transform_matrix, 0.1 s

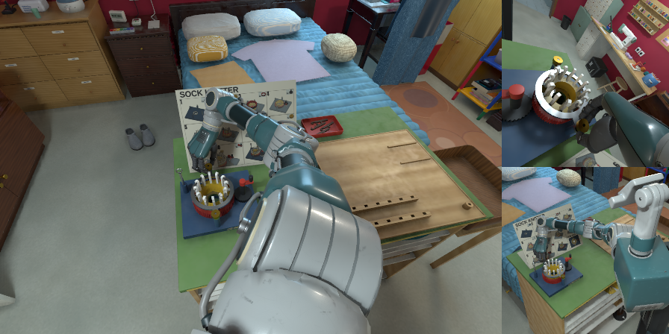R 401 -535 98, 1 0 -100, 28 96 0, 21, tips 15 28 124, 24 64 125, 6 64 125, -10 40 66, -21 39 60. Base. Head -70 50. Camera 80 -79 741, 22 -60 -77, -94 -34 0
matrix: -0.959 0.284 0.009 0.401 0.284 0.959 -0.002 -0.535 -0.009 0.000 -1.000 0.098; gripper: 0.021; thumb: 0.015 0.028 0.124; index: 0.024 0.064 0.125; middle: 0.006 0.064 0.125; ring: -0.010 0.040 0.066; little: -0.021 0.039 0.060
base: 0.000 0.000 0.000
head: -1.220 0.873

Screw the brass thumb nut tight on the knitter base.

matrix: -0.719 0.695 0.006 0.400 0.695 0.719 -0.005 -0.535 -0.008 0.001 -1.000 0.098; gripper: 0.004; thumb: 0.016 0.038 0.122; index: 0.023 0.059 0.124; middle: 0.006 0.060 0.124; ring: -0.010 0.040 0.063; little: -0.020 0.039 0.057
base: 0.000 0.000 -0.001
